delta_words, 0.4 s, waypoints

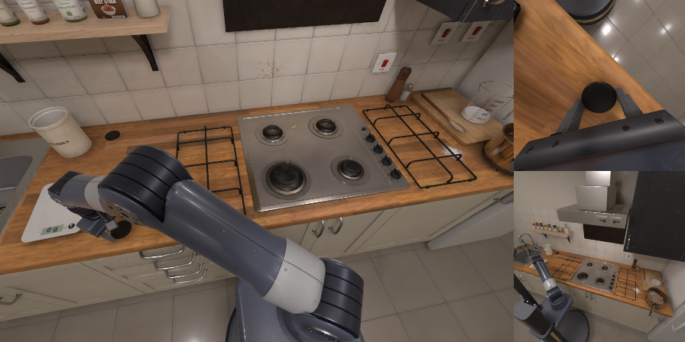R -430 660 288, 0 100 1, -36 1 -93, 62. Base. Head -10 52. Camera 675, 0 79 62, 100 0 0

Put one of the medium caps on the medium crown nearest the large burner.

R right 1 up 16 away 1 close 11
